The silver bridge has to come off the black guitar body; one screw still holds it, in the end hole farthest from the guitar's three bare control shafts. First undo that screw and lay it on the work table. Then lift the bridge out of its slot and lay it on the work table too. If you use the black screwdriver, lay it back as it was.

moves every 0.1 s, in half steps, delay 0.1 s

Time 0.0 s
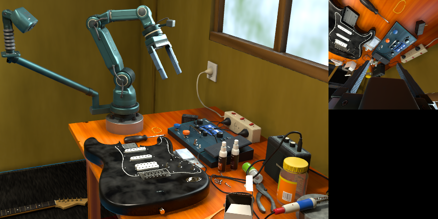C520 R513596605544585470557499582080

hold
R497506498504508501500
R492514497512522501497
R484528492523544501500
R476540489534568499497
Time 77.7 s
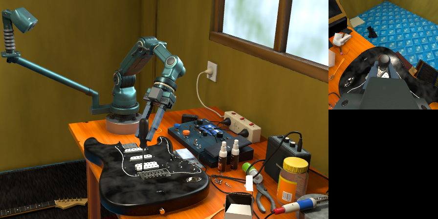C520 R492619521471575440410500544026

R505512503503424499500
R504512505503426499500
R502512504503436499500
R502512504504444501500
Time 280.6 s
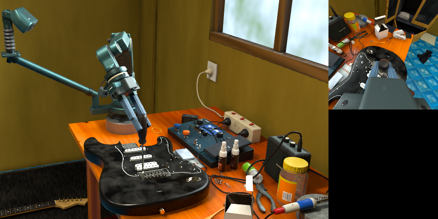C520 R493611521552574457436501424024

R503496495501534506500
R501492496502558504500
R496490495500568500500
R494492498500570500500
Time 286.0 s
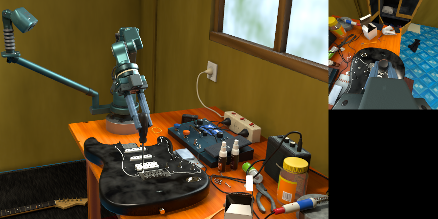C520 R493610520530577443412500453023

R496498499498554499500
R498498499498550499500
R496498499498550499500
R496498499498552499500
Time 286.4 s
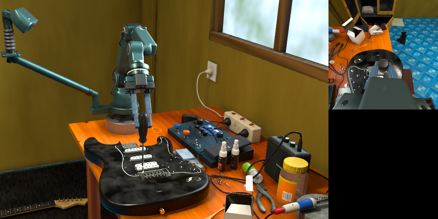C520 R492609520509576436401500485023

R496498499500560500500
R496500499500566500500
R494498501498574499500
R492498502498576499500
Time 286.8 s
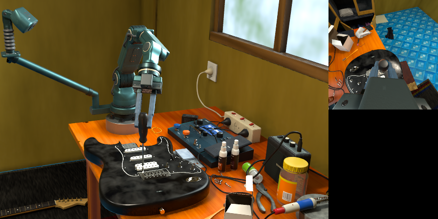C520 R491609520490576436401499515023

R493498503498572499500
R494500501498562499500
R498502503500546500500
R498502503500528500500
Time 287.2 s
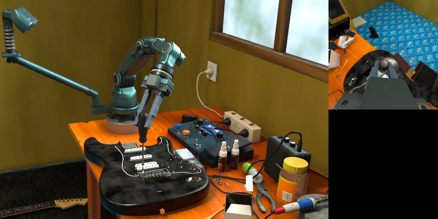C520 R490609520466576444415500552023

hold
hold
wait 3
R500504500
R500510500
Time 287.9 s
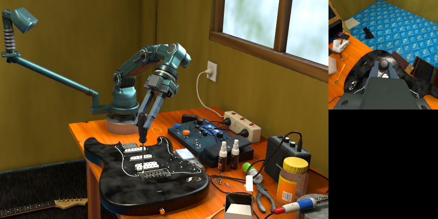C520 R490610520462576448419500559023

R500516500500498500500
R502514501500486500500
R506510502500470500500
R507512504503450499500
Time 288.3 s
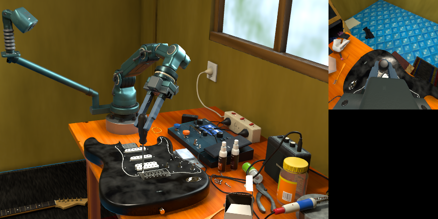C520 R490611520463576446417500556023

R507512504503434499500
R507512504503426499500
R506512506504424498500
R504512505506430499500
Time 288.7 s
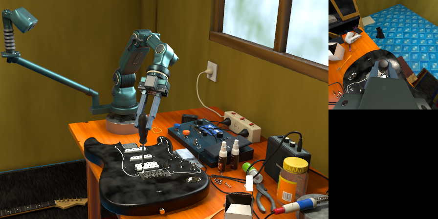C520 R491610520484575436403500524023

R504512505506436499500
R503512507506444502500
R501512506506448502500
R501512506506450502500
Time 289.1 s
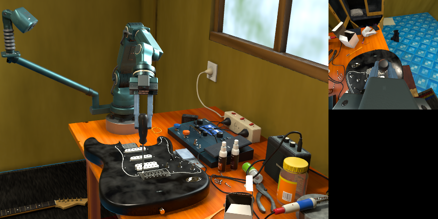C520 R492610520508575434401500489023

R501512506506450502500
R501512506505446503500
R503512507505442503500
R504512505504432505500
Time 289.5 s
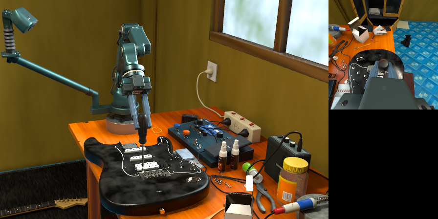C520 R492610520526575439408501462023

R504512505504426505500
R504512505504426505500
R501510506502436504500
R503506502502464504500
